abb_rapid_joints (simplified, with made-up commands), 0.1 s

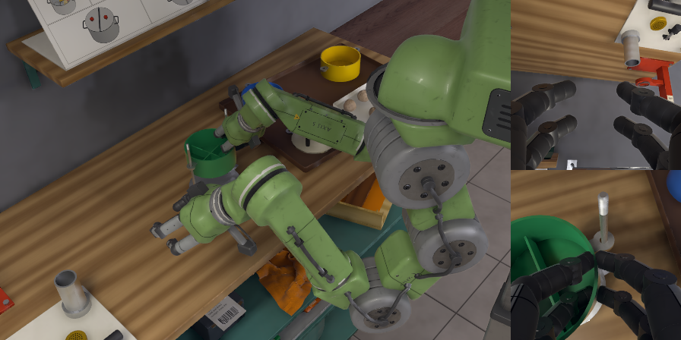R joints -29 -3 43 75 117 108 -75, 594 -55 117, 58 -24 -78, -44 -90 -5, 0, tips 18 -6 145, 18 6 146, -18 6 145, -18 -6 146. L joints 38 -21 41 135 154 142 18, 421 322 276, 75 1 -67, -2 100 0, 35, tips 18 26 147, 18 -26 146, -18 -26 146, -18 26 146. Torso joints 739. Base. Camera -103 784 997, 45 -59 -67, -83 -56 -6
T_ROB_R: MoveAbsJ [-28.6,-2.9,43.3,75.0,116.7,107.7,-75.0], v10, fine, tool0;
T_ROB_R: g_MoveTo 0.0;
T_ROB_R: Set_thumb [18.3,-6.3,145.2];
T_ROB_R: Set_index [18.4,5.5,146.0];
T_ROB_R: Set_middle [-18.4,5.5,145.4];
T_ROB_R: Set_ring [-18.4,-6.5,145.9];
T_ROB_L: MoveAbsJ [38.4,-21.4,40.7,134.8,153.6,141.8,18.4], v10, fine, tool0;
T_ROB_L: g_MoveTo 35.5;
T_ROB_L: Set_thumb [18.4,25.8,146.6];
T_ROB_L: Set_index [18.4,-25.7,146.5];
T_ROB_L: Set_middle [-18.4,-25.7,146.5];
T_ROB_L: Set_ring [-18.4,25.7,146.5];
Set_torso [739.4];
Set_base [0.0,0.0,0.0];

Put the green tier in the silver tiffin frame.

T_ROB_R: MoveAbsJ [-28.7,-3.1,38.7,74.4,119.9,100.9,-69.1], v300, fine, tool0;
T_ROB_R: Set_thumb [18.9,18.7,129.6];
T_ROB_R: Set_index [17.9,-30.4,120.5];
T_ROB_R: Set_middle [-18.4,-28.5,121.4];
T_ROB_R: Set_ring [-18.9,29.0,120.4];
T_ROB_L: MoveAbsJ [38.6,-21.5,40.7,135.0,153.7,141.9,18.3], v20, fine, tool0;
T_ROB_L: g_MoveTo 36.0;
T_ROB_L: Set_thumb [18.4,26.4,146.9];
T_ROB_L: Set_index [18.4,-25.8,147.0];
T_ROB_L: Set_middle [-18.4,-25.8,147.0];
T_ROB_L: Set_ring [-18.4,25.8,147.0];
Set_base [0.2,0.0,0.0];
